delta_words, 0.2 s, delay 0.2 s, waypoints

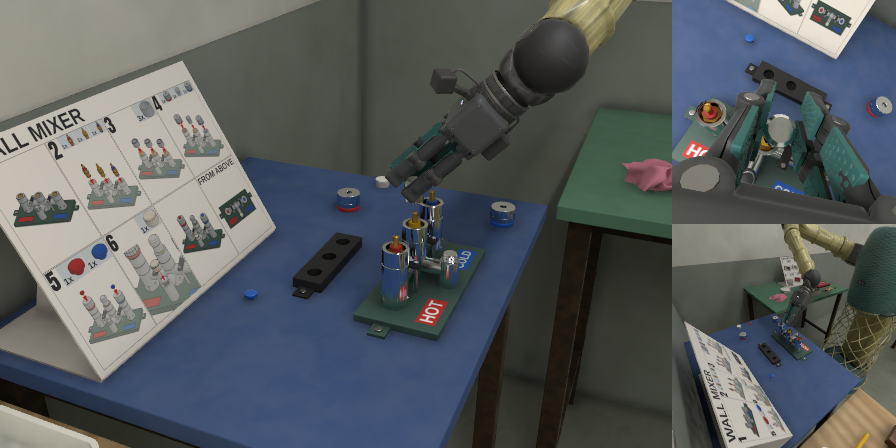R 93 377 889, -68 72 16, 22 -1 98, 27. Camera 1390, -1 45 89, 100 1 0

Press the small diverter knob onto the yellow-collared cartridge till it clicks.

R right 2 down 8 near 5 tipaway 0 close 26
